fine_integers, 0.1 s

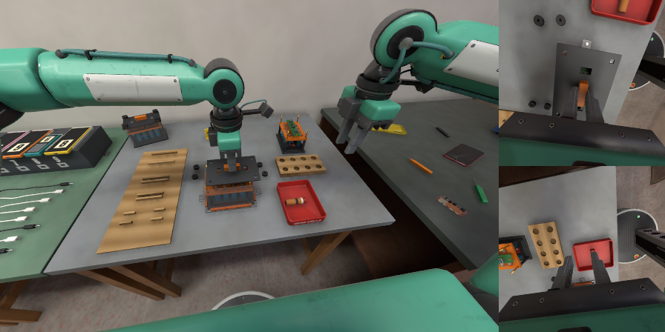R 429 -298 204, 0 0 -100, -100 0 0, 31. L 463 -13 140, 0 -1 -100, -100 0 0, 13. Base. Head -8 45. Camera 135 -14 456, 70 -10 -71, -14 -99 0
42883,-29821,20440,22239,-22136,-29,3109,46303,-1335,13950,22128,-22219,26,1302,0,0,0,-1442,7793

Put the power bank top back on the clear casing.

42905,-29800,20437,22228,-22126,-14,3109,46351,-124,13815,22215,-22300,33,0,3,1,3,-1415,7792
